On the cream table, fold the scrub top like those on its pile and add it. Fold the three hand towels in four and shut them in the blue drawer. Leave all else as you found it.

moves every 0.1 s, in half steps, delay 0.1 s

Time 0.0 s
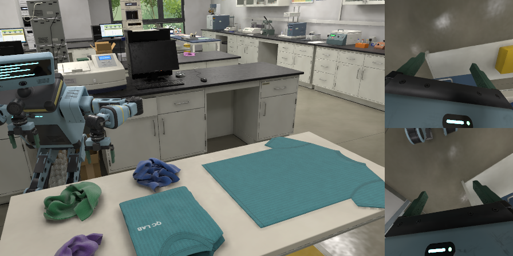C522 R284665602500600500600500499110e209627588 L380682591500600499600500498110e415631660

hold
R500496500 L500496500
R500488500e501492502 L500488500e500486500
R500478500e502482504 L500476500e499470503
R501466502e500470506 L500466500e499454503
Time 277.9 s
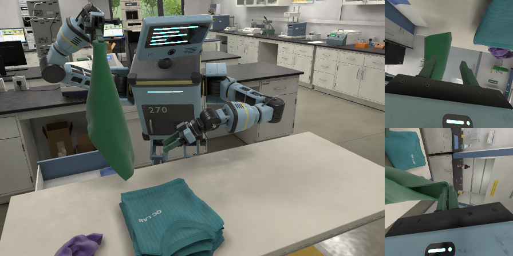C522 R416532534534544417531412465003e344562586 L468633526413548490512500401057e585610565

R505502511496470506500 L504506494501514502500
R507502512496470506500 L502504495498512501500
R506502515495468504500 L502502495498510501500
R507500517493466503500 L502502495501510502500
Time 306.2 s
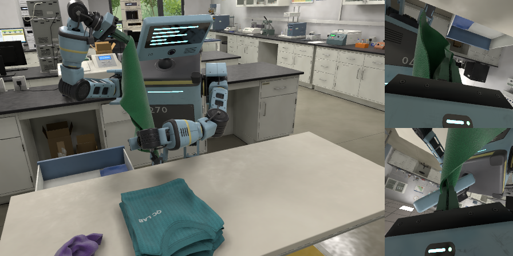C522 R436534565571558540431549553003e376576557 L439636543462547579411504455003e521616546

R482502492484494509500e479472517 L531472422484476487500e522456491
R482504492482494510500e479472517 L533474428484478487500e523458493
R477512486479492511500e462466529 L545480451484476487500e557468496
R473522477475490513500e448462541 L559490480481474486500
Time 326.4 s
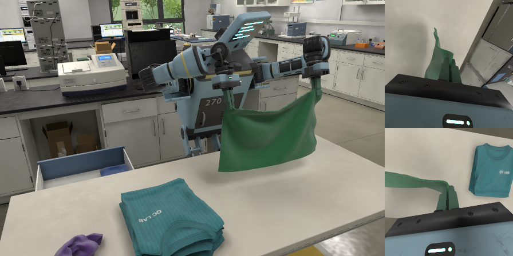C522 R535596521514593466426487434003e457572561 L633594560507593463539463416003e661572646

R535526423490500496500 L532528422490498496500
R535526423490500496500 L535528423490498496500
R534530421491500495500 L535528423490500496500e478514462
R531532429491500495500 L529530429490500496500e479514465
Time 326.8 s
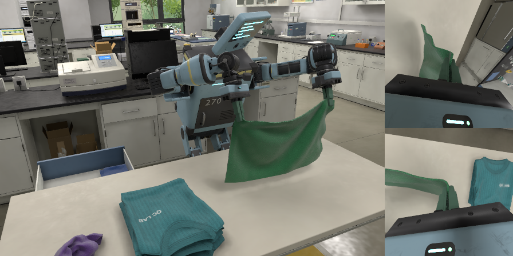C522 R542602504516590460425485435003e465574559 L640600543510590457539457418003e657575637

R515548468500500500500 L512546467500500500500e490518482
R496564512510500504500 L494566511510500504500e507526501
R483564542513498505500 L483566542513500505500e521526519
R475558554513500505500 L478558557511500506500e527522530
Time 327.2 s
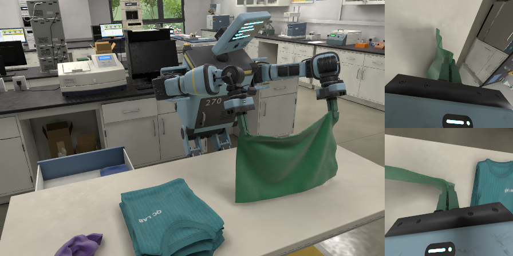C522 R544614500515592463425486435003e470579557 L641612539509591460539460417003e655579633

R474556558513500505500 L475554560511502506500
R475558560515500505500 L475556560514502507500
R472560563515500505500 L473560565516500506500
R471552566513500505500 L470552569513500505500
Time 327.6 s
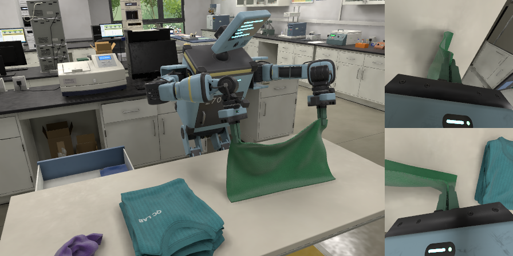C522 R538626513512595471426490434003e462584557 L636624552505595468539469413003e661584639

R471550571511498506500 L469550571513502505500
R470550573513498505500 L470550573513502505500e519514531
R471552571513500505500e464520506 L469550571513500505500
R468552569513500505500e466516507 L469548571514500507500
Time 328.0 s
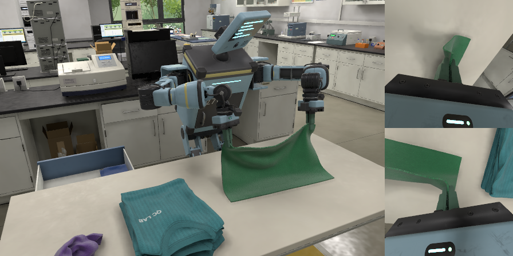C522 R532637528508598480426492433003e454590559 L630636567502597476540478411003e665589646

R469544571513500505500e467512509 L468544574514502507500
R469542576516500506500 L469542576514502507500
R468542578516500506500 L467540577516502506500
R467542577516500506500 L468540578516502506500
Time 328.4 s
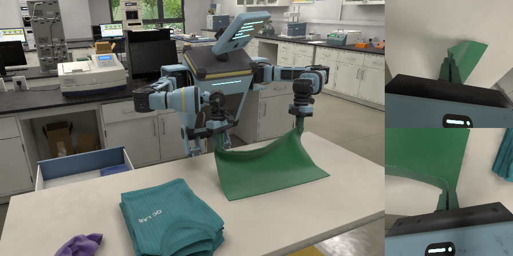C522 R525647545504599489426496432003e447593560 L623645583497599486540488409003e669593653

R466540575516500506500 L468538578516502506500
R471536571515500505500 L470536573516502506500e507510521
R482524546510500502500 L480524545
R494508516
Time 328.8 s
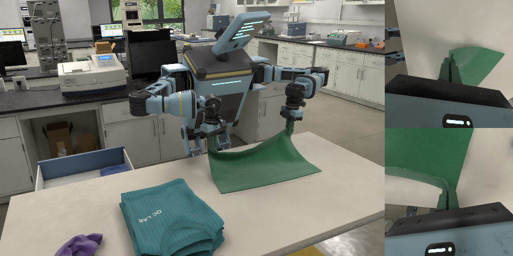C522 R519655560500600499426500432003e442597563 L617653599493600496538499408003e671596659

hold
hold
hold
hold
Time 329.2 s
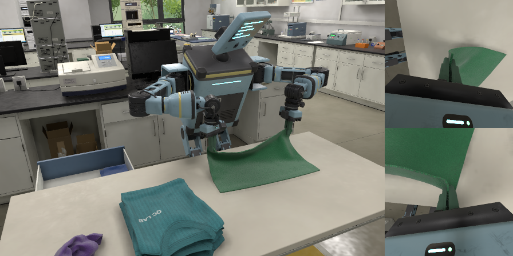C522 R519656561500600500426500432003e441598563 L616654600493600496538499408003e671596659

hold
hold
L501500502503500501500
hold
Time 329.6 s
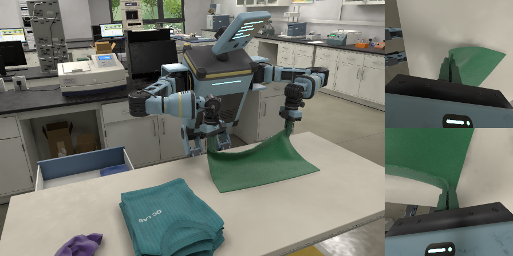C522 R519656561500600500426500432003e441598563 L616654600493600496538500408003e671596659

L500500500
L500500500500500500500
hold
hold
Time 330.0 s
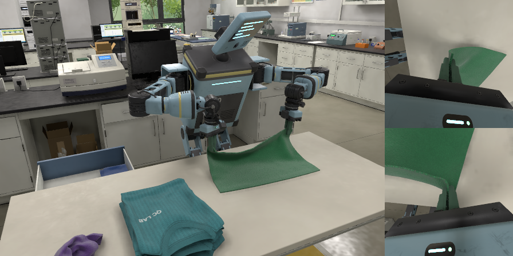C522 R519656561500600500426500432003e441598563 L616654600492600497538500408003e671596659

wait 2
R505496481 L506496478502500499500
R510492461 L513494453501500497500
R511492454 L516492444502500495500
R513494453 L516494446
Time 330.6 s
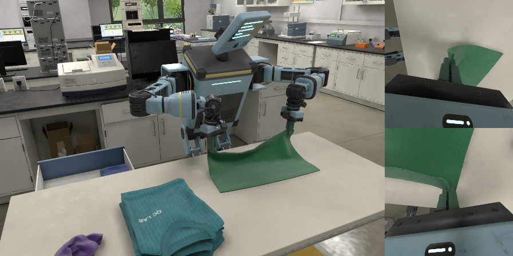C522 R519655557500600500426500432003e442598562 L618653595493600497538500408003e670596656

R516500450e520494492 L520500444501500497500
R522508448e524496490 L525510440
R525512444 L526514437e484502466
R523514445 L526516437e481500465
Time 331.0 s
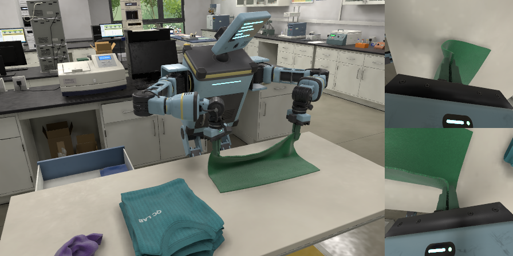C522 R523655546500600500426500432003e447597560 L622653583495600499539500408003e666597648

R518518456502500499500 L522518448503500501500
R516522465504500500500 L517522458
R515526468505500502500 L516526465505500502500
R515526468505500502500 L516524465505500502500
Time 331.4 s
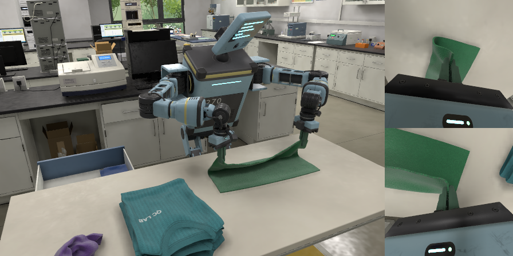C522 R527659536500600502427501432003e454599558 L627657571495600500539502408003e662598640

R515524468505500502500 L514524466505502502500
R513524469505500502500 L512526467505502502500
R510530472504500500500 L512530471505500502500
R510534476504500500500 L510534476
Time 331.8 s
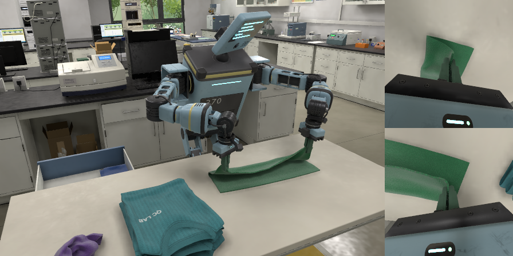C522 R530664529497600507426502432003e461602557 L630663563493600504538507408003e657601634

R511536478503500501500 L509536479503500501500
R509534481503500501500 L509534481505500502500
R505522487503500501500 L505522487
hold
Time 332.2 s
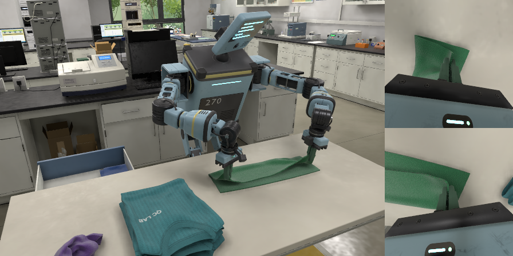C522 R532672524496599509426504432003e467606556 L632670559491599508538511408003e652605629

hold
hold
hold
hold
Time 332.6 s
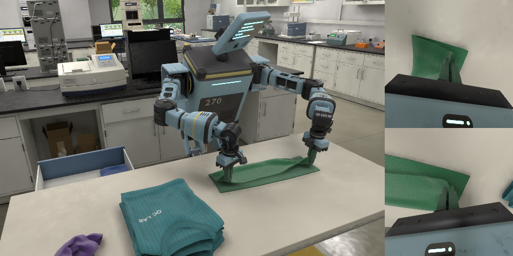C522 R532673524496599510426504432003e468606556 L632671558491599508538511408003e652606628

R502512495 L504512494
R502524490 L507526486503500501500
R504530488 L508532484505500502500
R503526486 L506526484505500502500
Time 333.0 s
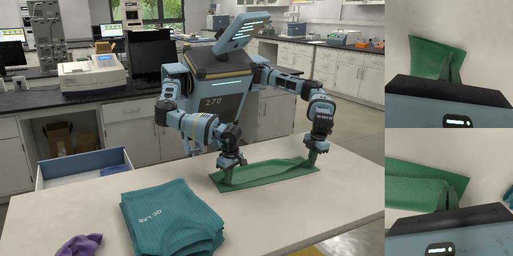C522 R532675523496599510426504433003e469608557 L633674557491599509538512408003e650607627

R501516493 L505516491
hold
R500502500 L502504499
hold
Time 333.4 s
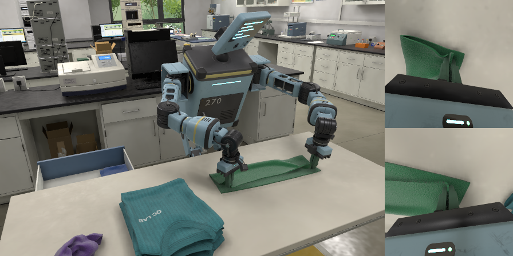C522 R533679521496599510426504432003e471609557 L634677555490599511538514408003e646609624

R500504500500500500537 L500504500500500500537
R497502497 L503504497
R492500492e497492499 L507502491
R491498489 L507498486
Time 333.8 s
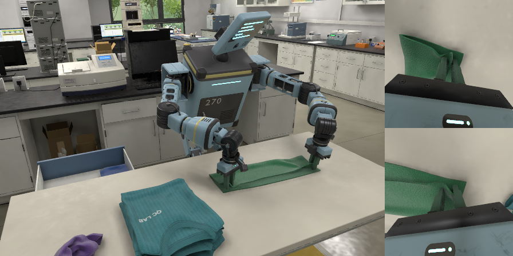C522 R532679521496599510426504432028e471610557 L634678554490599511538514408020e646610624

R488498488 L505500487
R489500489 L506502489
R489500489 L507500486
R489498489 L507498486
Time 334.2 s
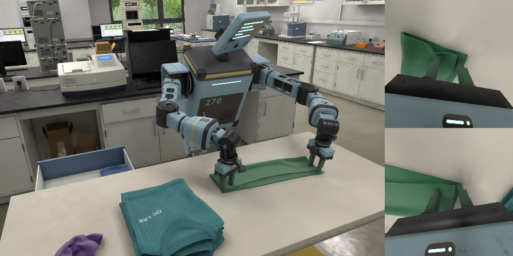C522 R530679519496599510426504432040e470608557 L635677552490599511538514408040e643610621

R488498488 L508498488
R488496486 L506498489
R488496488 L505496487
R488496488 L507496486
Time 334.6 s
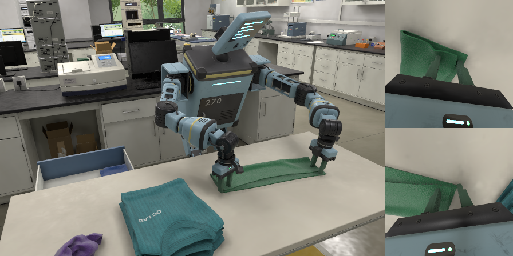C522 R527679516496599510426504432040e469608557 L637677549490599511538514408040e640610619

R486498488 L507494486499500498500
R492478497496504500500 L507478497496500495500
R503450507490508498500 L506452508490500491500e553462528
R509430516487510495500 L508434518486500488500
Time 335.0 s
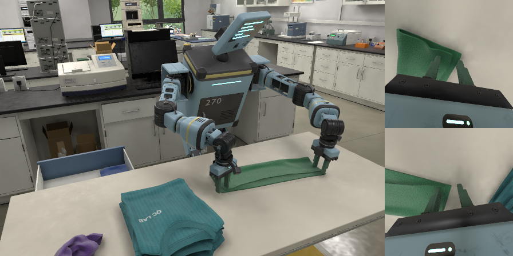C522 R525677514496600509426503433040e467607557 L638675547491599510538513408040e638609617

R510426520489510494500 L505430522486500486500
R521428526492512497500e485462500 L500432530489500489500
R538434539497514499500e507462497 L492436549
R551436550500514500500 L488438561
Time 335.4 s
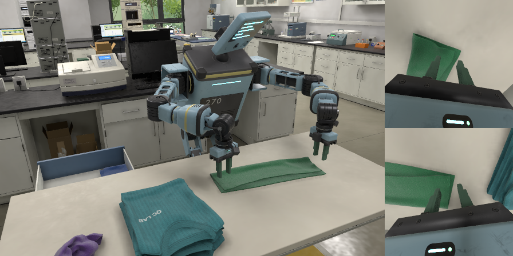C522 R528661518500600500420500439040e461600557 L639660551500600500538500408040e651599627

R555436553500514500500 L486440566
R552436552500514500500 L484440565
R550436553503512501500 L484440565
R538452539503508501500 L489454548503500501500
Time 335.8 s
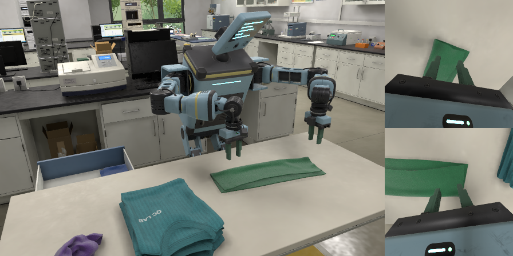C522 R539647529500600499414500448040e466594556 L636647565501600499538499408040e661592638

R518478518500504500500 L496480521
hold
hold
hold
